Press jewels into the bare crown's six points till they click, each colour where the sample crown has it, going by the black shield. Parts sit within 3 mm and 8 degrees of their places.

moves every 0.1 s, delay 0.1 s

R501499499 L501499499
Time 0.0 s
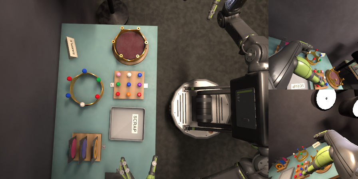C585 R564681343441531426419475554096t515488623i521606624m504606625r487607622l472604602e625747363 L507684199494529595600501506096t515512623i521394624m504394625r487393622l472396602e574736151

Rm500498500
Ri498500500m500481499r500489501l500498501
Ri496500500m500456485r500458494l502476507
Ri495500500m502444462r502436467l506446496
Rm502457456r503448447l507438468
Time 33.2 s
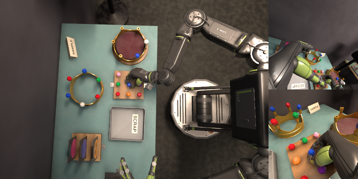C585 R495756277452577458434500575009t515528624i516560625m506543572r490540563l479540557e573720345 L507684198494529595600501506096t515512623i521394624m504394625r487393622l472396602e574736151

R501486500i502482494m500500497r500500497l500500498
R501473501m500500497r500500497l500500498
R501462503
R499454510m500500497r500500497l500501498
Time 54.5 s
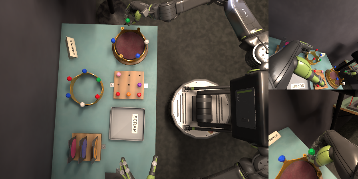C585 R495728351447580471452500587009t516530624i516562625m507545562r490543555l478542551e603705372 L507684199494529595600501506096t515512623i521394624m504394625r487393622l472396602e574736151

hold
R501498499
R496499497
R491500494
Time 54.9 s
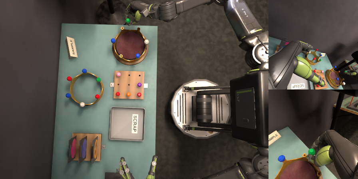C585 R494728351447580471451500587009t516530624i516562625m507545562r490543555l478542551e602705371 L507684199494529595600501506096t515512623i521394624m504394625r487393622l472396602e574736151

R486503490e484500492
R484505489e483500491
R488507492e487500493
R495509496e495503497
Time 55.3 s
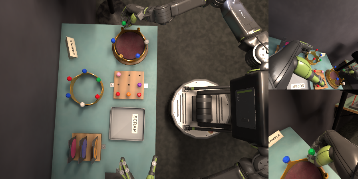C585 R488730347448580471451500587009t516530624i516562625m507545562r490543555l478542551e596705368 L507684198494529595600501506096t515512623i521394624m504394625r487393622l472396602e574736151

R500505499
R501501499
hold
hold
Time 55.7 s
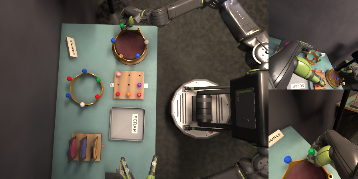C585 R487733347447580471451500587009t516530624i516562625m507545562r490543555l478542551e596706368 L507684199494529595600501506096t515512623i521394624m504394625r487393622l472396602e574736151

R501501500
R501503500
R501504500
R501505500
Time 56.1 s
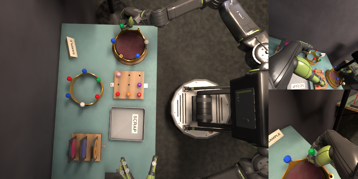C585 R487734347448580471451500587009t516530624i516562625m507545562r490543555l478542551e596706368 L507684198494529595600501506096t515512623i521394624m504394625r487393622l472396602e574736151

R501505499
R501505499
hold
hold
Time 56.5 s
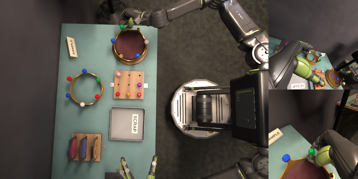C585 R487737347448580471452500587009t515530624i516562625m507545562r490543555l478542551e596707368 L507684199494529595600501506096t515512623i521394624m504394625r487393622l472396602e574736151

hold
R501499499t501509498i501492498
R501500499t501500500i500499500
R501501500t500498500i500502500
